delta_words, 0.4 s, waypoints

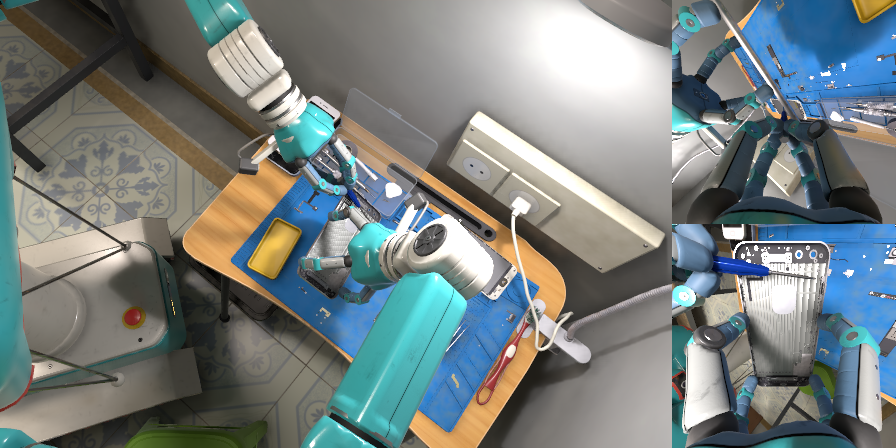R 37 655 207, -50 82 28, 15 40 -90, 96, tips 0 -55 124, 53 0 124, 0 54 123, -56 0 124. L 38 619 303, 58 69 -43, -70 69 15, 4, tips 0 8 123, 9 0 123, 0 -9 123, -10 0 124. Base. Camera 785, 4 93 36, 100 -5 0

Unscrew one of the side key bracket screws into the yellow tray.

R right 0 close 15t500516500i473500497m500471497r529500498 L right 1 down 2 near 2 tipaway 0 close 4t499492496i489502494m498511494r514502493 B500500500
